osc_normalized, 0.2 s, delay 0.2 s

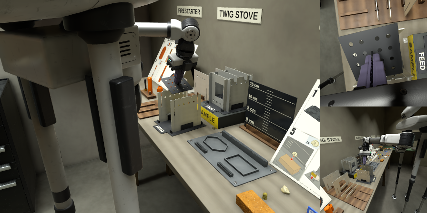R 670 139 199, 14 37 -92, 93 -36 0, 2. Base. Camera -136 -484 520, 68 62 -39, 65 -75 -4

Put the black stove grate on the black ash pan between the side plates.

[0.001, -0.008, -0.003, 0.006, 0.000, -0.005, 1.00, 0.000, 0.000, 0.000]
